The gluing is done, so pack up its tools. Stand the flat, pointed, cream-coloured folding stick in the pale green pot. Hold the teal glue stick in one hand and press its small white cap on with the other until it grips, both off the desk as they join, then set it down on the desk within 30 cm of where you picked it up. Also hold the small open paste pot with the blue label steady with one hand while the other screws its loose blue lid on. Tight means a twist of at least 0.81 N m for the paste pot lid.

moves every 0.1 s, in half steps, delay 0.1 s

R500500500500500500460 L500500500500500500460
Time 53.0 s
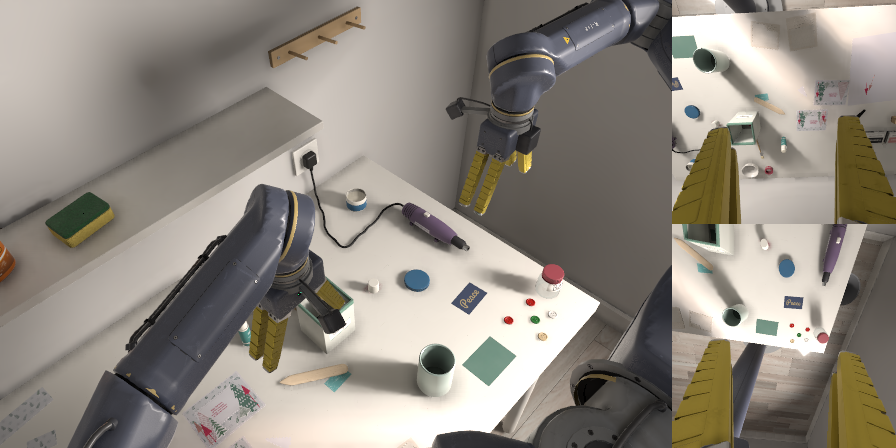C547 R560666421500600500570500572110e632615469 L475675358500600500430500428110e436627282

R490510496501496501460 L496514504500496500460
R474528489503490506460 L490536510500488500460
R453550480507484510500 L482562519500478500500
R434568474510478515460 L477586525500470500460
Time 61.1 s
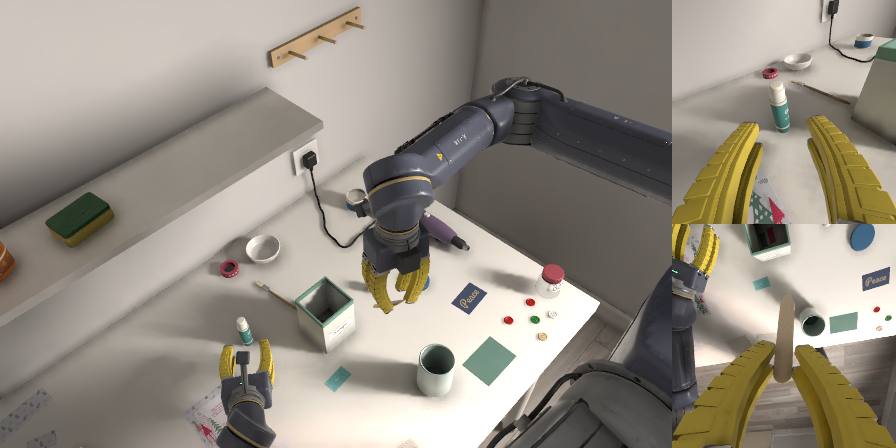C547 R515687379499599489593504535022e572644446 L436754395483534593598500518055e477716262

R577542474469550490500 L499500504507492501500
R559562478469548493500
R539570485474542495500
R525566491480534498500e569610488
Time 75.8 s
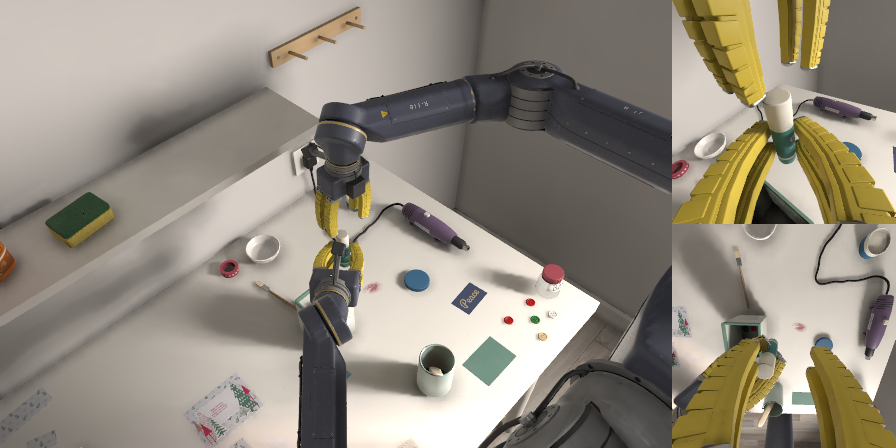C547 R492701441494600505579502561067e580642452 L491718431515530594599499485021e484725293

R510572606519500512500e537546516 L426466471500490500500
R509562599517500511500e534542513 L405474463500488500500
R508556585514500511500e527536509 L394486461500486500500
R507548575513500509500e520518508 L390498460500486500500
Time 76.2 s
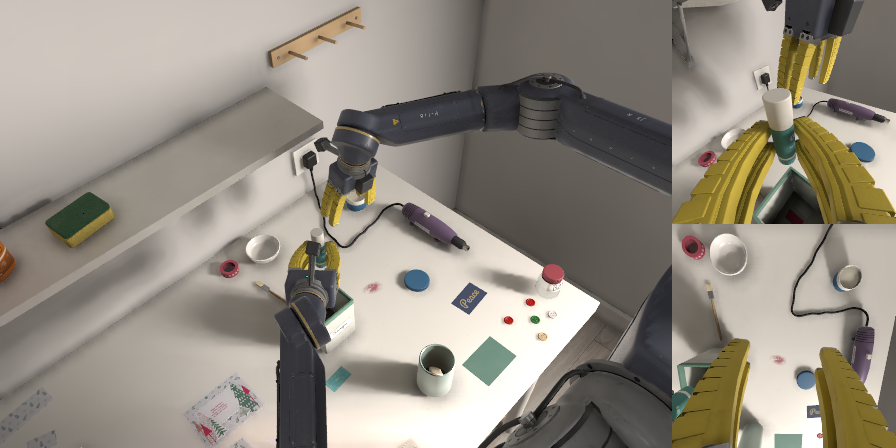C547 R494715463486598516579501561079e588651456 L476711426508529595600500492021e478721288

R505542568512500508500e516514507 L388502458500486500500
R505544571513502509500 L391512458500486500500
R507556583514502511500 L395530459500484500500
R510564597516500512500 L410556467500484500500
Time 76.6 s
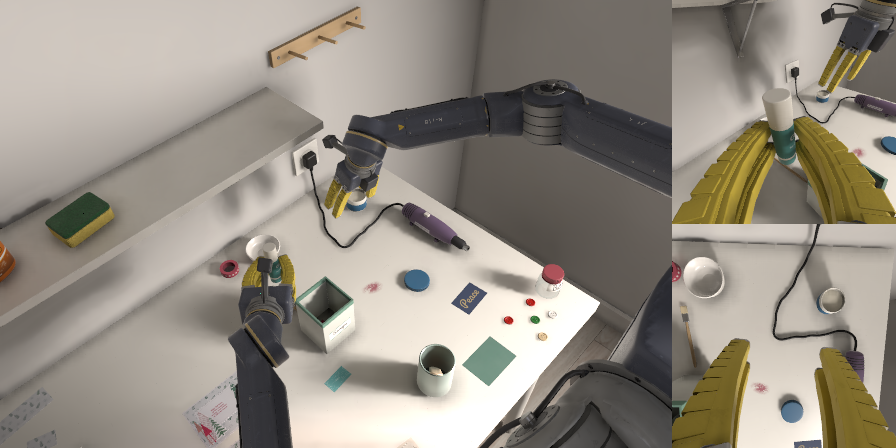C547 R495725478480595525579501561079e592655457 L453711417499529596600500502021e471715279

R510566603516500512500e510536495 L431582474500484500500
R510564603517500511500e501534490 L453604483499484501500
R509562596517502511500 L470614488499484501500
R508554582514502511500 L480616492500486500500
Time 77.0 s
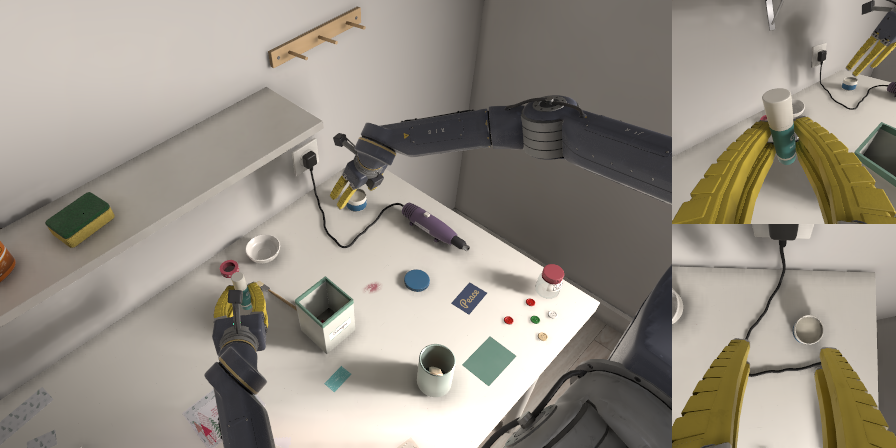C547 R497739499473590535580500561079e593664455 L437727411488529595599500512021e474717275

R506540563512500508500 L484614493500486500500
R503524538509500505500 L487600496500488500500
L491578497
L496554499
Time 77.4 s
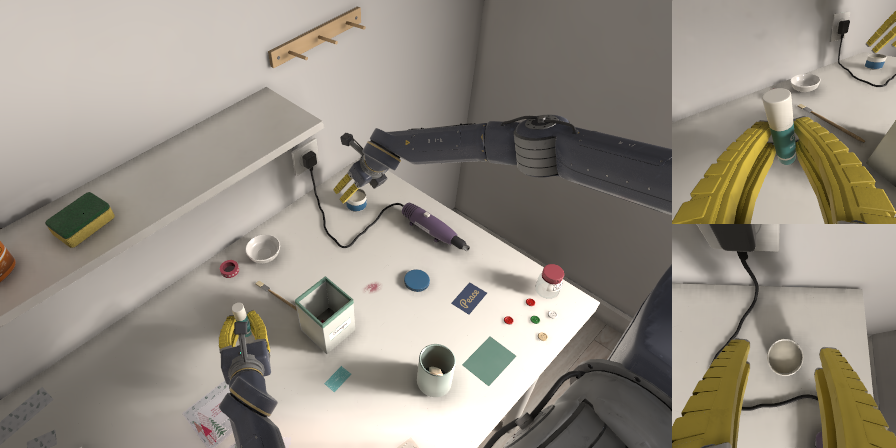C547 R499747513469585542580500560079e591671452 L433750410479529593598500522021e481722277

L499534499499498501500e490494505
L500518500499498501535e494496503
Le499498501
L499504499
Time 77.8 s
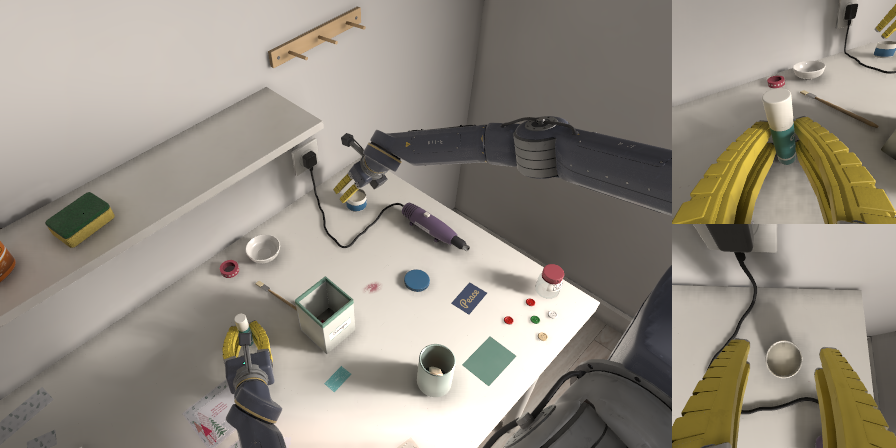C547 R499748513469585542580500560079e591671452 L433758410477529593597500523021e479721278

hold
hold
hold
hold
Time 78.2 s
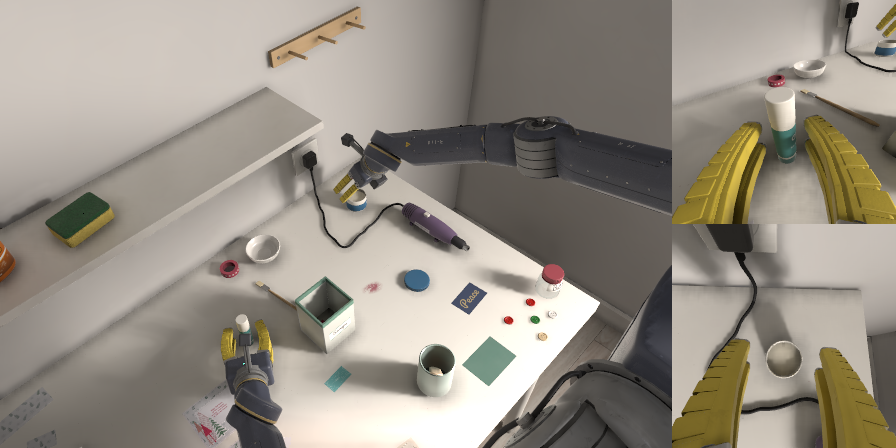C547 R499748513469585543580500560079e591671452 L433759410477529593597500523055e479721278

hold
hold
hold
hold
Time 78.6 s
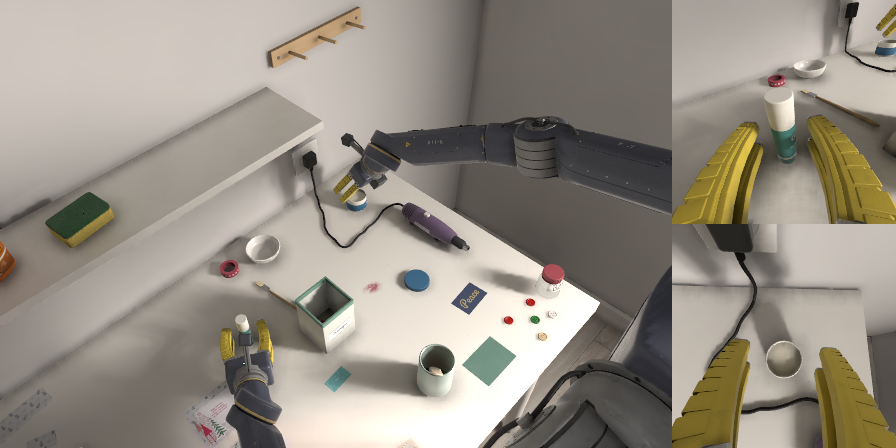C547 R499748513469585542580500560079e591671452 L433759410477529593597500523056e479721278

hold
hold
hold
L505490477
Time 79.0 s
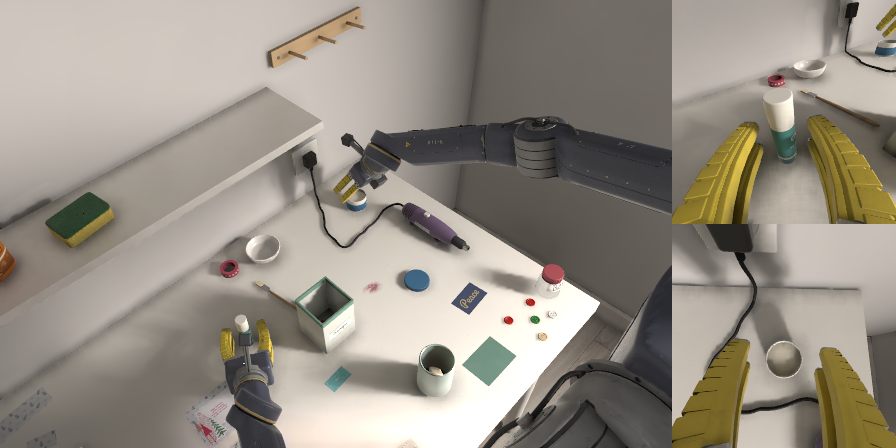C547 R499748513469585542580500560079e591671452 L433759410477529593597500523056e479721278

L511474456500502500522
L518446446503502500500
L518418454508502500500
L519394474514504502500
